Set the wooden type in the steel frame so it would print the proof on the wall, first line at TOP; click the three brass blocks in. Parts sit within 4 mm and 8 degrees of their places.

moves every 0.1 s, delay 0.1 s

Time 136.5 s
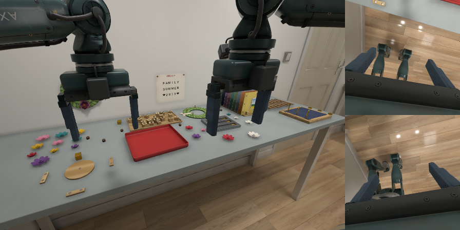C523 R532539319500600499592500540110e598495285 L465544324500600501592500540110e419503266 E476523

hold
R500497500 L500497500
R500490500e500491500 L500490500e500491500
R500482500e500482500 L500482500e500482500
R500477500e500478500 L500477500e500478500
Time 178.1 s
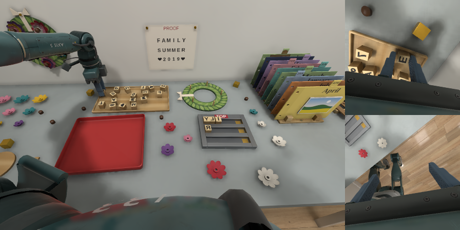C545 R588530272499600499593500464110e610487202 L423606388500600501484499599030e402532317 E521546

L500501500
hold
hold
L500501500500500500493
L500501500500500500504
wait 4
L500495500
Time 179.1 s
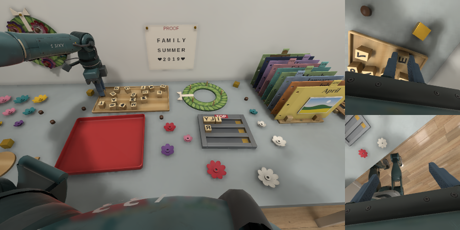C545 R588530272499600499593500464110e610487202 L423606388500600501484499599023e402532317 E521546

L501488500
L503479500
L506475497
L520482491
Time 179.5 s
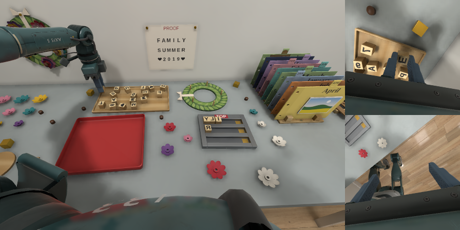C545 R588530272499600499593500464110e610487202 L425598387500600501484499599023e401530316 E521546

L535493484499501500500
L548499478499503500500e504493502
L556499475500503500500e508490504
L559499473500502500500
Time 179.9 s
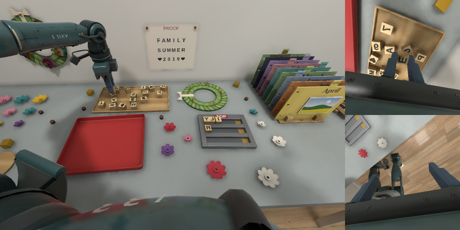C545 R588530272499600499593500464110e610487202 L444596378500600501487499599023e403526316 E521546

L560500473500502500500
L559501473500503499500
L559500473500503499500
L559499473500503500500e531490514
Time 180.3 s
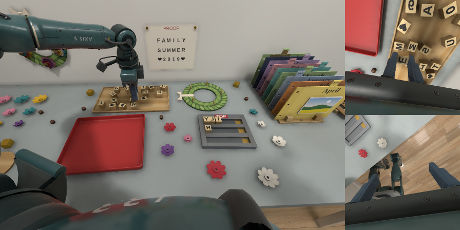C545 R588530272500600499593500464110e610487202 L471596366500600501491499600023e411524321 E521546

L559500473e537490515
L560500473499502499500e539494514
L559500474500503499500e542495512
L559500474500503499500e546495510
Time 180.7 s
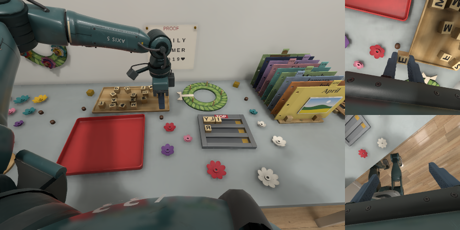C545 R588530272500600499593500464110e610487202 L498596353500600501495499600023e429520327 E521546

L559499473500503499500
L560500473
L558501474500502500500
L554502476500503500500
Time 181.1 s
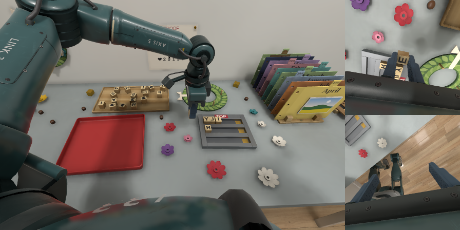C545 R588530272500600499593500464110e610487202 L524596341501600501499499600023e452520330 E521546

L548503479
L532503486500501499500
L516502493500501499500
L506501498
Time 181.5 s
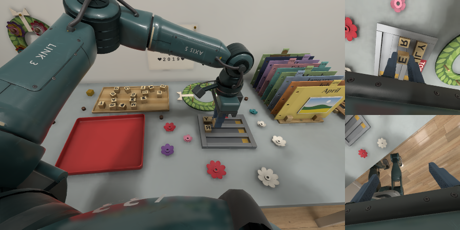C545 R588530272499600499593500464110e610487202 L539597334501600501501499600023e466522328 E521546

hold
L500500500
hold
L500501500
L499508500
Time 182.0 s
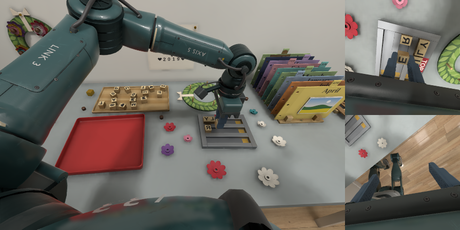C545 R588530272499600499593500464110e610487202 L540598334501600501501499600023e466522328 E521546

L498515500501500501500e504503500
L496514500
L494510500
L493509500
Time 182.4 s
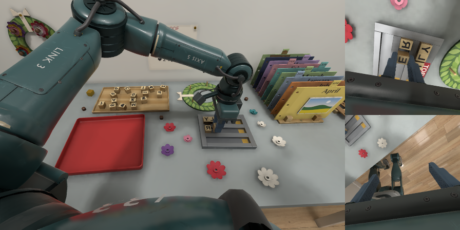C545 R588531272499600499593500464110e610487202 L538603334501600502501498600023e466524329 E521546

L495508500
L497505500
hold
hold
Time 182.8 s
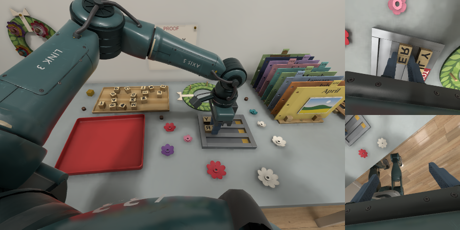C545 R588531272499600499593500464110e610487202 L537606334501600502501498600023e465525329 E521546

hold
L500500499500500500510
L500500499500500500507
hold
hold
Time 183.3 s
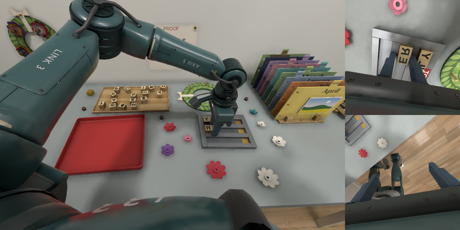C545 R588531272499600499593500464110e611487202 L536606334501600501501499600030e465525329 E521546

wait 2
L500492501
L499485501
L496481502500502500500
L491482506500506500500
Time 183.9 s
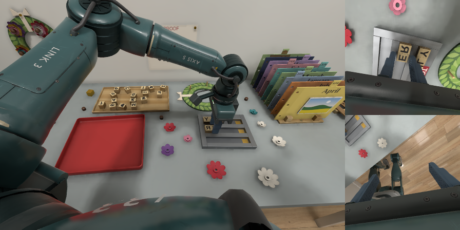C545 R588531272499600499593500464110e611487202 L536601334501600501502499600030e463522329 E521546

L478489514499513500500
L465497522499520501500
L455500527500524501500
L452501529500527500500
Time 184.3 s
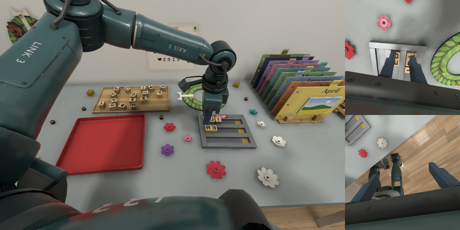C545 R588531272499600499593500464110e611487202 L524597342500600501525499597030e450522330 E521546

L451500530500528500500e457502498
L451500531500528500500
L451500530500528501500
L450501530500528501500
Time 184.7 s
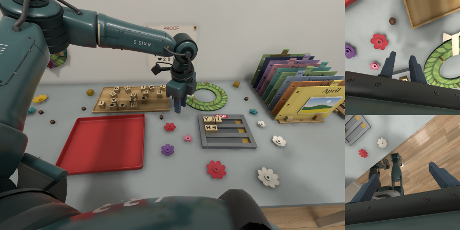C545 R588530272499600499593500464110e610487202 L503597356501600501563498578030e431524329 E521546

L451500531499528500500
L452501530499528500500
L456504528500526501500e479506493
L461506524501523501500e485505495
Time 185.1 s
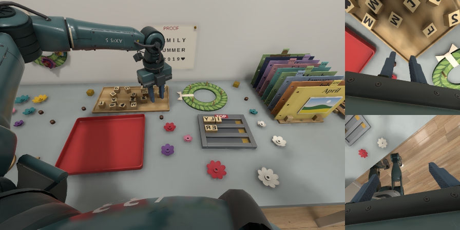C545 R588530272499600499593500464110e610487202 L481597369501600501589499546030e419527326 E521546

L473505517500516500500e490503496
L486503509500509500500
L495501504
hold
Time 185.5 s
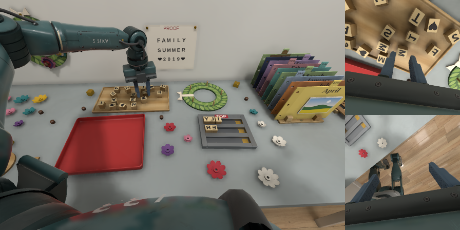C545 R588530272499600499593500464110e610487202 L471599376500600501597499526030e416529325 E521546

hold
L500507499
L500514499
L500515500
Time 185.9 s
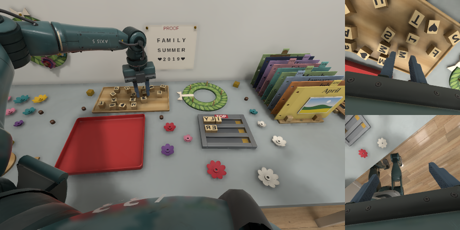C545 R588530272499600499593500464110e610487202 L470601376500600501597500526030e416530325 E521546

L500511500
L500507500
L500504500500500500487
L500502500
